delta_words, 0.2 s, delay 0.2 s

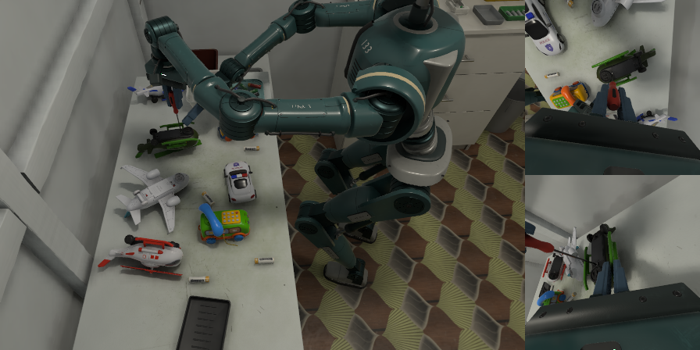R -233 788 832, -68 50 -53, -28 49 82, 6. L -243 676 787, -3 100 -4, -93 -1 37, 17. Base. Camera 1614, 0 79 62, 100 0 0

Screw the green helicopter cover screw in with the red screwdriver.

R right 0 tipaway 0 close 6 L left 2 down 4 away 3 tipnear 1 cw 53 tipright 2 close 8 B500500500
